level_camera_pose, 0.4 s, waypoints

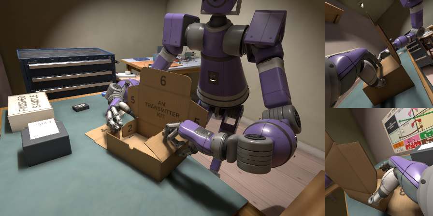R -100 335 607, 73 40 -55, -49 -25 -84, 96, tips 15 -9 122, 21 106 124, 4 107 125, -13 108 122. L 51 324 464, -52 76 39, 61 65 -46, 43, tips 15 -18 124, 24 -75 125, 6 -76 126, -10 -40 66. Base. Camera 419, 2 41 91, 100 -5 0
R475584402573540445451475416096t500500500i500500500m500500500r500500500 L513581366448576539561565454043t500500500i500500500m500500500r500500500 B500500500

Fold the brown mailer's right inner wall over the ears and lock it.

R475586402575540447451479415096t499502500m500501500r491491502 L513581366448576539561564455039m500503499
